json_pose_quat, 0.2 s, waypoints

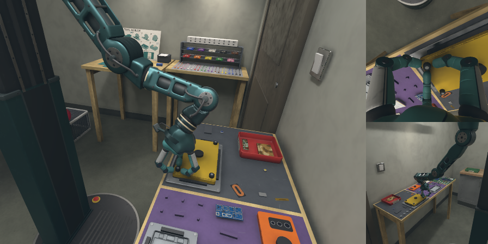R 475 -92 870, 0 1 -100, 83 56 0, 25, tips 0 -21 136, 18 11 136, -18 10 136. Base. Camera 559 -566 1305, -14 87 -48, 98 19 6
{"arm": {"position": [0.475, -0.092, 0.870], "rotation": [0.002, -0.470, -0.883, -0.002], "gripper": 0.025, "thumb": [0.000, -0.021, 0.136], "index": [0.018, 0.011, 0.136], "middle": [-0.018, 0.010, 0.136]}, "base": [0.000, 0.000, 0.000]}

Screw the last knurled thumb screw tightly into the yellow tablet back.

{"arm": {"position": [0.474, -0.091, 0.870], "rotation": [0.002, -0.242, -0.970, -0.001], "gripper": 0.026, "index": [0.019, 0.011, 0.136]}}
